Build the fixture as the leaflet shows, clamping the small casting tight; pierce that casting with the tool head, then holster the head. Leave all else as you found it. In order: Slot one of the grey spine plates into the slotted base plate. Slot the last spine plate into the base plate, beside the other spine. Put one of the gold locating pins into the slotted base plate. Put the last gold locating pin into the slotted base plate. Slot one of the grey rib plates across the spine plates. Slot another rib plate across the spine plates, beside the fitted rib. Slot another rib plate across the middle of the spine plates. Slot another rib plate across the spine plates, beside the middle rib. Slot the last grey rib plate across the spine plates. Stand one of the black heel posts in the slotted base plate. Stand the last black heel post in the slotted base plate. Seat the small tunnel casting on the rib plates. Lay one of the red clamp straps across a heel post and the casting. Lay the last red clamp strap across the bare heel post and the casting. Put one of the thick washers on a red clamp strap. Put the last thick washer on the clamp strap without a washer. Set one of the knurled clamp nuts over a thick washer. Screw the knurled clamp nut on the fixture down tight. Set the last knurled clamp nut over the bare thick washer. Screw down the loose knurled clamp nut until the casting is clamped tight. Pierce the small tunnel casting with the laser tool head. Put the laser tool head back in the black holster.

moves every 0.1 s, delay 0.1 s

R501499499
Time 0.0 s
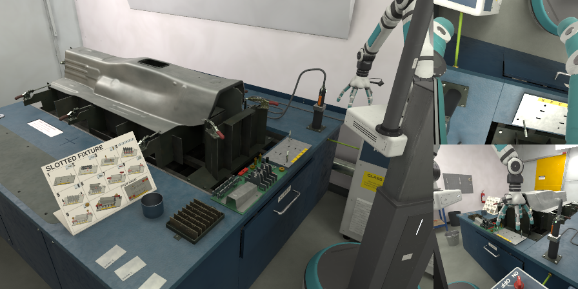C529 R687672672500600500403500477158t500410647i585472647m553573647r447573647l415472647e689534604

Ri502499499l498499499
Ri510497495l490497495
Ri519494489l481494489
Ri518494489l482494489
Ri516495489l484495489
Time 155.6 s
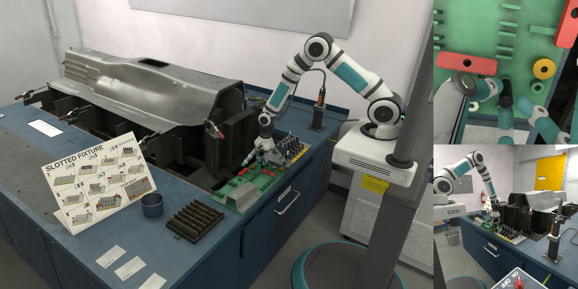C529 R558731615500600500489500599018t500483647i612463630m510514647r489514647l390465632e601579590

Rt500505500m497495500r503496500
Rt500505500m496495500r503496500
Rt500500499m499499499r503496500
Rt500508495i499500500m495493495r504495496l497499497
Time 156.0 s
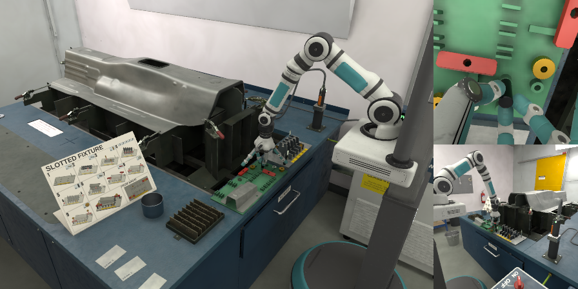C529 R558731615500600500489500599013t500485648i613463629m508511648r492511648l390465632e601578590

Rt500520487i497501502m489484488r510487489l500499500
Rt500529480i495502505m484478482r514481483l503500502
Rt500523485i494502505m487482486r511485488l506502504
Ri495502504l506502505
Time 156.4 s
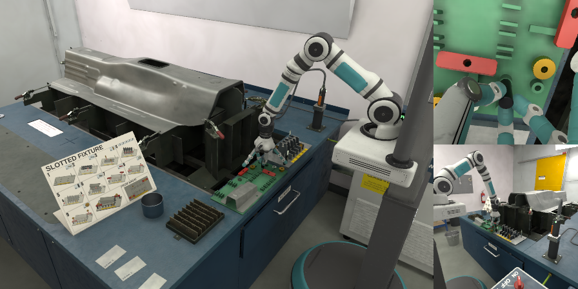C529 R558731615500600500489500599009t500487646i607465635m507511647r493510646l393465634e601579590

Ri495502504l506502505
Ri495502503l506502504
Rl504501503
R501498500
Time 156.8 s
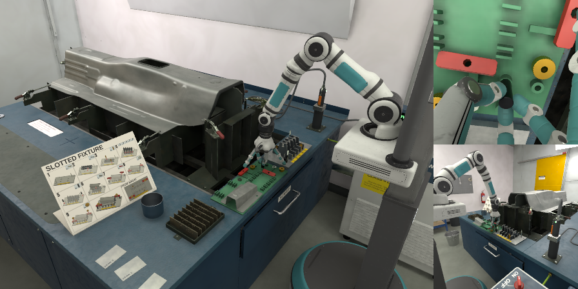C529 R558731615500600500489500599010t500487646i600468640m507511647r493510646l401468640e601579590

R501493500i495502503l503501502
R502487500i493502504l501500500
R502479500
R501470501t500523484i496501502m487480485r512483487l501500500
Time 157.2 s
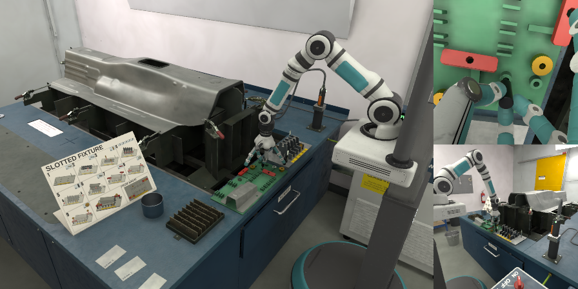C529 R559727615500600500489500599010t500487646i594470643m507511647r492510646l403468641e603577590

R502460502t500526481i497501501m485478482r513481484l504502502
R506455505t500528478i497501501m484476479r515479482l505502503
R512462515t500530477m483475478r516478481l505502503
R519475526t500529477l505502502
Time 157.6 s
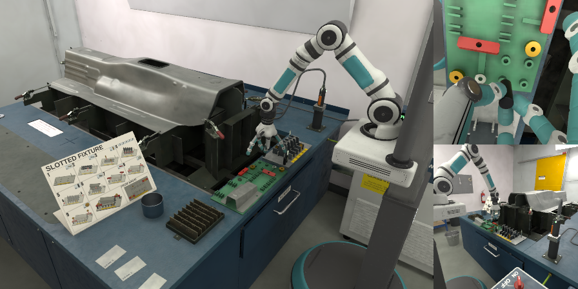C529 R560710616499600501489499599009t500488646i590471645m507511647r493510646l406469643e611566586

R526488538l503501501
R532496546l503501501
R535499549
R535500549
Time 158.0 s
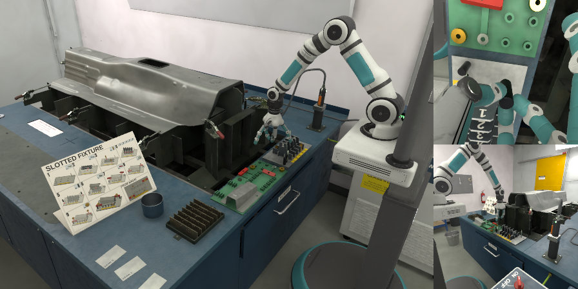C529 R573706636499600500489500599009t500488646i589471645m507511647r493510646l411471645e621563594

R535500548
R535500548
R535500549
R535500549
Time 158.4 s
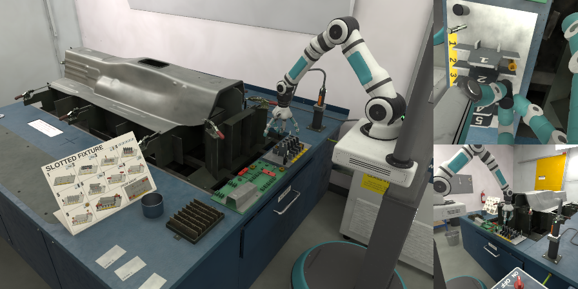C529 R588707657499600500489500599009t500488646i589471645m507511647r493510646l411471645e628566604

R535500549
R535500548
R534501548
R532503545
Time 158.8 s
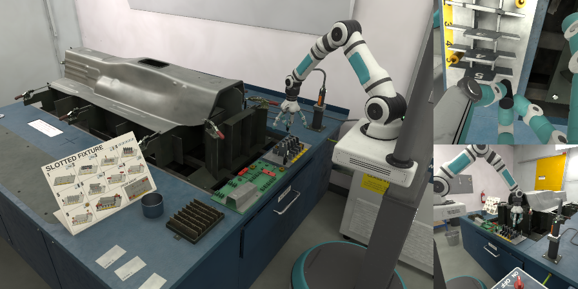C529 R601707676499600500489500599009t500488646i589471645m507511647r493510646l411471645e633570612

R525513535
R517523524
R509534512
R504539504
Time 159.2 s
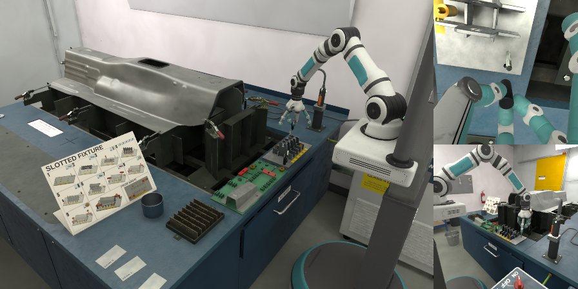C529 R610715690500600500489500599009t500488646i589471645m507511647r493510646l411471645e637579622

R501532499t500528478m484474477
R500520499
R500508499
hold
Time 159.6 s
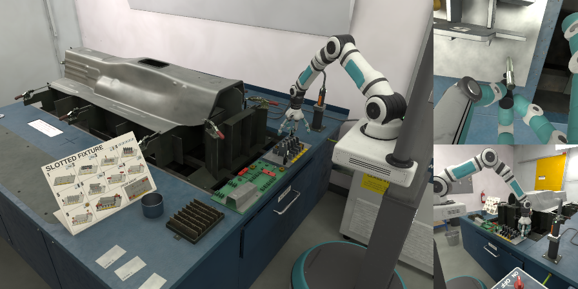C529 R611727690500600500489500599009t500488646i589471645m507510647r493510646l411471645e636588627

hold
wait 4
R500499498
hold
hold
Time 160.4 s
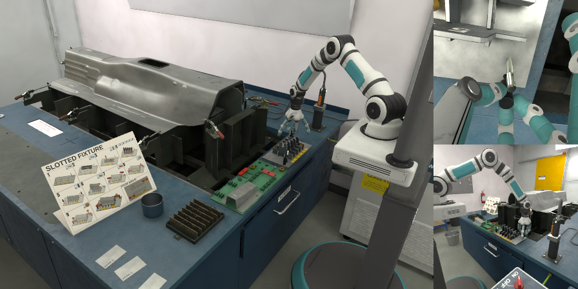C529 R611727690500600500489500599009t500488646i589471645m507510647r493510646l411471645e636588627

hold
R500502498502499501500
R500506498503499502500
R500507499
